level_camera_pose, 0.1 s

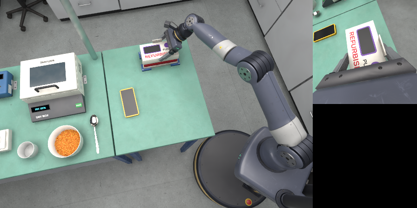R 11 899 605, -69 71 -14, -20 1 98, 95. Base. Camera 977, -1 94 33, 100 1 0
R503725401431571486480501598095 B500500500

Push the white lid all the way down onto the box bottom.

R503725401431571486481500598092
